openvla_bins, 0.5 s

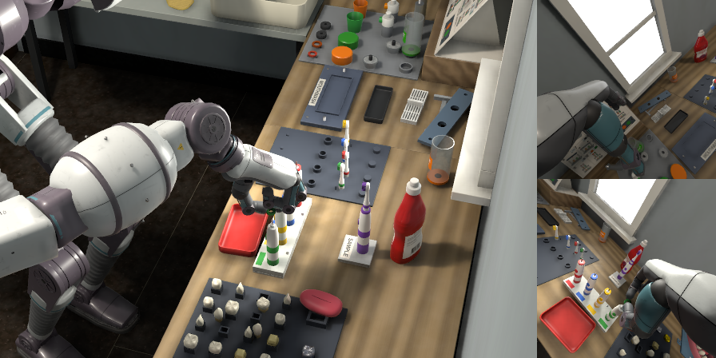R 2 60 1587, 0 72 69, 100 -4 3, 0, tips 24 45 133, 26 76 135, 9 55 81. L 255 -501 1921, 2 73 68, -83 -37 41, 119, tips 21 13 152, 30 -130 154, 6 -130 154. Camera 1269, -2 -73 -68

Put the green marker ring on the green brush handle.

129 133 131 128 128 128 1 128 128 128 128 128 128 128 128 128 128 128 128 128 128 128 255 128 128 128 128 128 128 128 128 128
